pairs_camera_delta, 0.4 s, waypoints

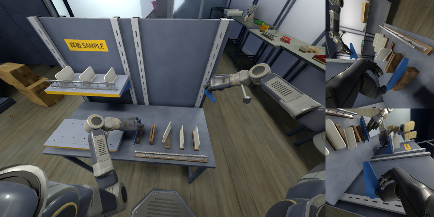R 277 -111 660, -5 9 99, -100 -5 -4, 0, tips 15 39 124, 24 53 125, 6 53 125, -10 43 56, -22 42 51. L -156 107 667, 13 11 99, -99 -4 14, 30, tips 15 -24 125, 24 -69 125, 6 -69 125, -10 -40 66, -21 -39 60. Base. Camera 684, 0 -67 -74

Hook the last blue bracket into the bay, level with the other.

R: position x=+2 y=-14 z=+9 rotation rx=+0.2 ry=+0.4 rz=-0.1 thumb thumb_x=+1 thumb_y=+10 thumb_z=-4 index index_x=-2 index_y=-5 index_z=-2 middle middle_x=-1 middle_y=-5 middle_z=-2 ring ring_x=+0 ring_y=+0 ring_z=+0 little little_x=+1 little_y=+0 little_z=+0 | L: position x=-1 y=+1 z=+1 rotation rx=+0.1 ry=+0.1 rz=-0.1 grip=+1 thumb thumb_x=+0 thumb_y=+0 thumb_z=+0 index index_x=+0 index_y=+0 index_z=+0 middle middle_x=+0 middle_y=+0 middle_z=+0 ring ring_x=-1 ring_y=+0 ring_z=+0 little little_x=+0 little_y=+0 little_z=-1 | base forward=+0 left=+0 turn_left=+0.0
